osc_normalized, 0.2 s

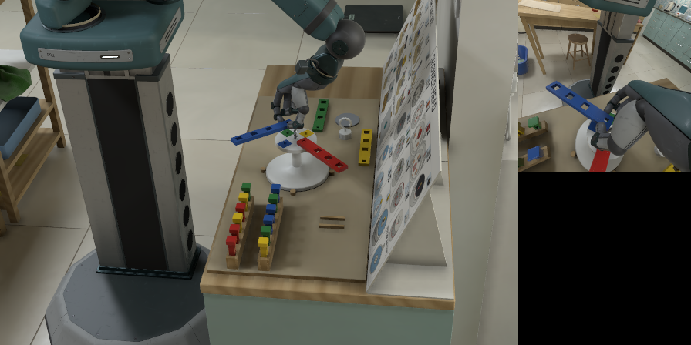R 198 476 136, 40 -18 -90, -72 -67 -19, 10, tips 17 29 107, 18 63 107, 7 45 63. Base. Camera 1602 710 1061, -79 -17 -59, -16 98 -6

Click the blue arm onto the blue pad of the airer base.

[0.055, -0.028, -0.086, -0.058, 0.146, 0.126, 1.00, 0.000, 0.000, 0.000, 0.000, 0.000, 0.000, 0.000, 0.000, 0.000, 0.000, 0.000, 0.000]
